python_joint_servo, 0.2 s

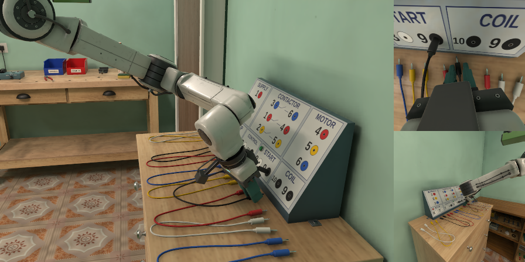R joints -29 64 96 96 -33 -85 -87, 842 -155 19, 49 13 -86, 26 -97 0, 20. Torso joints 592. Base. Camera 544 -863 451, 20 92 -33, 98 -21 1
arm.servo_j([-0.505, 1.124, 1.684, 1.678, -0.584, -1.477, -1.510])
arm.gripper.move(0.020)
torso.move(0.592)
base.move(0.000, 0.000, 0.000)

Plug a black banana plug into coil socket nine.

arm.servo_j([-0.504, 1.124, 1.684, 1.677, -0.583, -1.477, -1.510])
arm.gripper.move(0.000)
